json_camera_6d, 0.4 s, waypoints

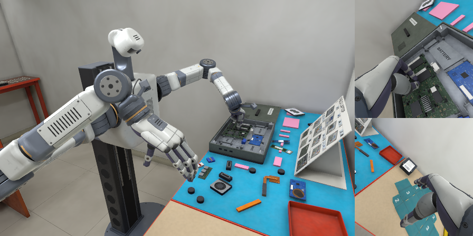R -19 114 534, 5 91 41, 94 9 -32, 96, tips 15 -12 123, 21 106 124, 4 106 125, -13 107 122, -28 104 102. L 345 49 1255, 6 91 42, -50 39 -77, 0, tips 15 -38 124, 16 -55 126, 7 -43 75, -10 -40 66, -21 -39 60. Base. Camera 628, -5 -91 -41
{"right": {"position": [-0.019, 0.114, 0.534], "rotation": [0.327, -0.407, 0.853, 0.944, 0.092, -0.318], "gripper": 0.096, "thumb": [0.015, -0.012, 0.123], "index": [0.021, 0.106, 0.124], "middle": [0.004, 0.106, 0.125], "ring": [-0.013, 0.107, 0.122], "little": [-0.028, 0.104, 0.102]}, "left": {"position": [0.345, 0.049, 1.255], "rotation": [0.863, 0.163, -0.479, -0.502, 0.387, -0.773], "gripper": 0.000, "thumb": [0.015, -0.038, 0.124], "index": [0.016, -0.055, 0.126], "middle": [0.007, -0.043, 0.075], "ring": [-0.010, -0.040, 0.066], "little": [-0.021, -0.039, 0.060]}, "base": [0.000, 0.000, 0.000]}

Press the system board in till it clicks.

{"right": {"position": [-0.017, 0.115, 0.535], "rotation": [0.327, -0.406, 0.854, 0.944, 0.094, -0.317], "gripper": 0.096, "thumb": [0.015, -0.012, 0.123], "index": [0.021, 0.106, 0.124], "middle": [0.004, 0.106, 0.125], "ring": [-0.013, 0.107, 0.122], "little": [-0.028, 0.104, 0.102]}, "left": {"position": [0.346, 0.066, 1.262], "rotation": [0.861, 0.172, -0.478, -0.506, 0.376, -0.776], "gripper": 0.000, "thumb": [0.015, -0.039, 0.124], "index": [0.016, -0.058, 0.126], "middle": [0.007, -0.043, 0.075], "ring": [-0.010, -0.040, 0.067], "little": [-0.021, -0.039, 0.060]}, "base": [0.000, 0.000, 0.000]}
